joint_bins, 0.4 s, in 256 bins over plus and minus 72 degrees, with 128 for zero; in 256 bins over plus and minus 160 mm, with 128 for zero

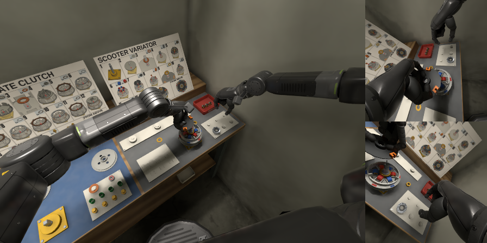R joints 96 60 -123 90 97 -25 -5, 519 -329 131, 0 0 -100, 86 50 0, 23, tips 15 21 124, 15 73 125, 6 44 74, -10 40 66, -21 39 60. L joints 65 9 -79 83 51 -57 44, 477 -137 147, -13 -18 -98, -82 58 1, 11, tips 17 -29 107, 18 -65 108, 6 -46 62, -10 -43 56, -22 -42 51. Torso joints 378. Base. Head -15 50. Camera 68 -23 666, 62 -17 -77, -26 -97 0

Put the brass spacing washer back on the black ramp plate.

128 128 128 128 127 128 129 60 128 128 128 128 128 128 128 128 128 128 128 128 128 128 128 127 119 127 117 126 131 127 0 128 128 128 128 128 128 128 128 128 128 128 128 128 128 128 128 128 128 128 128 128
